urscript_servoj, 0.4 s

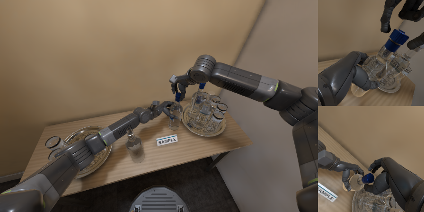R joints 83 38 -81 101 61 -68 43, 529 -100 289, -1 -1 -100, 92 38 -1, 44, tips 15 17 124, 24 76 125, 6 76 125, -10 40 66, -21 39 59. L joints 42 17 -61 76 63 -21 51, 528 -104 150, -9 -87 -48, -99 11 -1, 65, tips 16 -5 124, 22 -85 125, 5 -86 125, -12 -86 121, -27 -83 109. Torso joints 349. Base. Head 0 47. Camera 74 -2 700, 67 0 -74, 0 -100 0
servoj([1.4515, 0.6585, -1.4117, 1.7596, 1.0567, -1.1923, 0.7543]) # right
rq_move(137) # right
set_thumb([0.015, 0.017, 0.124]) # right
set_index([0.024, 0.076, 0.125]) # right
set_middle([0.006, 0.076, 0.125]) # right
set_ring([-0.010, 0.040, 0.066]) # right
set_little([-0.021, 0.039, 0.059]) # right
servoj([0.7346, 0.2922, -1.0650, 1.3276, 1.0915, -0.3613, 0.8819]) # left
rq_move(81) # left
set_thumb([0.016, -0.005, 0.124]) # left
set_index([0.022, -0.085, 0.125]) # left
set_middle([0.005, -0.086, 0.125]) # left
set_ring([-0.012, -0.086, 0.121]) # left
set_little([-0.027, -0.083, 0.109]) # left
set_torso([0.349])
set_base([0.000, 0.000, 0.0000])
set_head([-0.0010, 0.8208])

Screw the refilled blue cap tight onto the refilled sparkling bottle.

servoj([1.4159, 0.6553, -1.3375, 1.5121, 1.6213, -1.0786, -0.3145]) # right
set_index([0.024, 0.077, 0.125]) # right
set_middle([0.006, 0.077, 0.125]) # right
set_ring([-0.010, 0.040, 0.065]) # right
servoj([0.7328, 0.2942, -1.0745, 1.3136, 1.1086, -0.3560, 0.8649]) # left
rq_move(121) # left
set_thumb([0.011, -0.054, 0.112]) # left
set_index([0.020, -0.059, 0.121]) # left
set_middle([0.006, -0.072, 0.124]) # left
set_ring([-0.011, -0.078, 0.121]) # left
set_little([-0.027, -0.084, 0.109]) # left
set_base([0.000, 0.000, 0.0003])
set_head([0.0001, 0.8204])
